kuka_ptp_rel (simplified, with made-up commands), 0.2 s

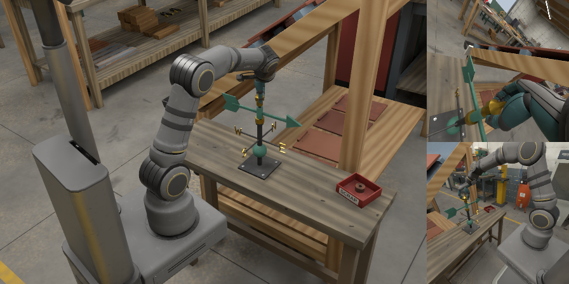R joints 0 21 7 90 28 43 -54, 549 127 1038, -1 -1 -100, 72 70 -1, 22, tips 12 21 104, 18 57 105, 3 54 105. Torso joints 549. Base. Camera -363 -721 1758, 51 63 -58, 74 -67 -6

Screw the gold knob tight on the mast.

PTP_REL {A1 -13.84, A2 -2.53, A3 -10.60, A4 3.27, A5 -18.70, A6 -5.35, A7 35.76}
GRIP(6.8)
SET_thumb({thumb_x 0.9, thumb_y 3.1, thumb_z -2.0})
SET_index({index_x -0.1, index_y -2.0, index_z -1.0})
SET_middle({middle_x -0.1, middle_y -1.0, middle_z -1.0})
